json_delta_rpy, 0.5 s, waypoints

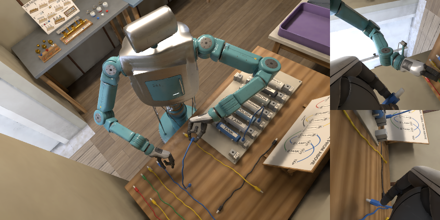R 522 -61 88, 62 10 -78, 9 98 20, 18, tips 15 24 124, 15 71 126, 7 44 74. L 463 102 311, 72 -45 -53, 53 85 0, 3, tips 16 -34 124, 16 -59 126, 7 -45 62. Base. Camera 756 113 1147, -48 -13 -87, 9 98 -20

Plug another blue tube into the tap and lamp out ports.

{"right": {"position": {"x": 0.5, "y": 1.5, "z": -2.9}, "rotation": {"roll": 0.0, "pitch": -0.1, "yaw": 0.0}, "thumb": {"thumb_x": -0.1, "thumb_y": 0.1, "thumb_z": 0.0}, "index": {"index_x": 0.0, "index_y": 0.9, "index_z": 0.4}, "middle": {"middle_x": 0.0, "middle_y": 0.0, "middle_z": 0.1}}, "left": {"position": {"x": 0.8, "y": -0.6, "z": -2.1}, "rotation": {"roll": -0.1, "pitch": 0.1, "yaw": 0.2}, "grip": 0.00, "thumb": {"thumb_x": 2.2, "thumb_y": -16.5, "thumb_z": -5.3}, "index": {"index_x": 2.7, "index_y": 17.3, "index_z": -6.5}, "middle": {"middle_x": 0.0, "middle_y": 0.0, "middle_z": -0.1}}, "base": {"forward": 0.2, "left": 0.0, "turn_left": 0.0}}
